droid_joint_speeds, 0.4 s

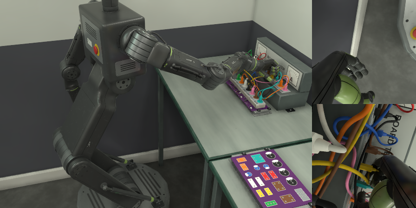R joints 58 16 -62 50 -16 -53 14, 737 -274 903, 39 -80 -46, 91 41 5, 16, tips 18 24 106, 17 66 108, 6 44 77, -10 40 66, -22 39 60. L joints -33 11 -1 43 9 -29 37, -161 304 439, -69 -32 -65, -40 -58 71, 36, tips 15 -21 124, 21 -72 126, 4 -73 125, -12 -73 122, -27 -75 109. Torso joints 447. Base. Camera -436 -1167 1668, 41 73 -55, 87 -49 -1

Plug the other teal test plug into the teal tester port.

[0.02, 0.02, 0.03, 0.16, 0.06, -0.14, -0.10, 0.86, 0.000, 0.006, 0.000, 0.000, 0.000, 0.000, 0.001, 0.000, -0.003, 0.000, 0.000, 0.000, 0.000, 0.000, 0.000, 0.00, 0.00, 0.00, 0.00, 0.00, 0.00, 0.00, 0.62, 0.000, 0.000, 0.000, 0.000, 0.000, 0.000, 0.000, 0.000, 0.000, 0.000, 0.000, 0.000, 0.000, 0.000, 0.000, 0.000, 0.000, 0.000, 0.000]
